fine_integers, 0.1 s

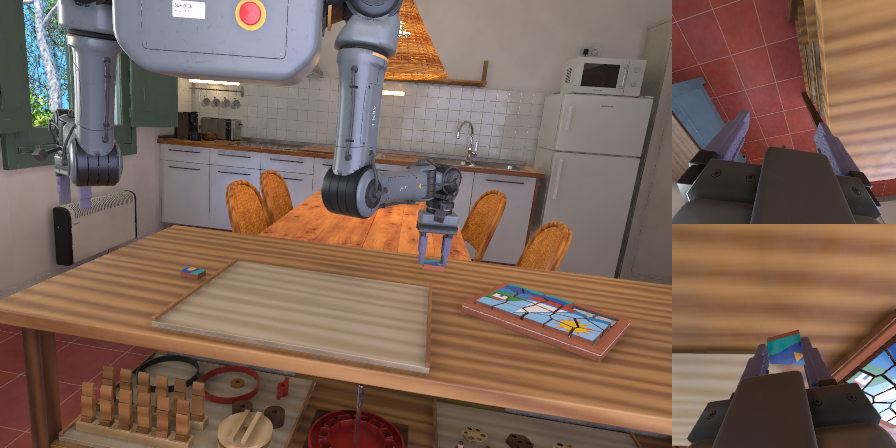R 287 -469 72, 0 1 -100, 0 -100 -1, 47. L 389 495 133, 0 0 -100, -57 -82 0, 94. Base. Camera -872 -200 423, 97 -1 -23, 0 -100 7
28713,-46860,7237,-31351,45,-4,4733,38923,49461,13280,29968,-9292,20,9400,0,0,0

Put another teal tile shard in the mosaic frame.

27161,-51403,7237,-31298,1822,-10,4348,38894,49475,13277,29971,-9294,11,9400,-12,-3,-1
